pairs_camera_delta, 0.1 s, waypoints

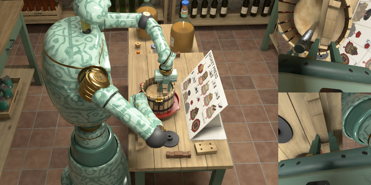R 1 190 1685, 1 70 71, -100 5 -3, 22. L 135 -17 1701, 2 71 70, 100 -2 -1, 30. Base. Camera 1366, -1 -71 -70

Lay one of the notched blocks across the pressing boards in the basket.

R: position x=+6 y=-37 z=-25 rotation rx=-0.5 ry=-10.5 rz=-10.7 grip=-21 | L: position x=+15 y=-22 z=-7 rotation rx=+0.1 ry=+5.7 rz=+5.6 | base forward=+0 left=+0 turn_left=+0.0
